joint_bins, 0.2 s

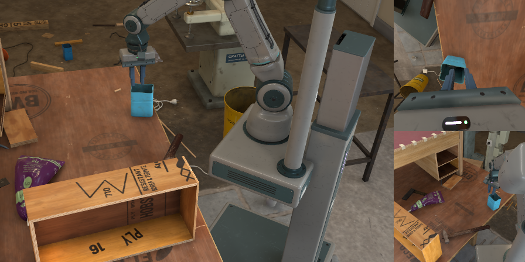R joints -19 23 -12 108 6 49 47, 524 72 154, 0 0 -100, 69 72 0, 22. Torso joints 451. Camera -343 1425 1137, 34 -73 -59, -89 -46 6

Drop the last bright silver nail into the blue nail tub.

109 128 128 127 128 129 162 52 128
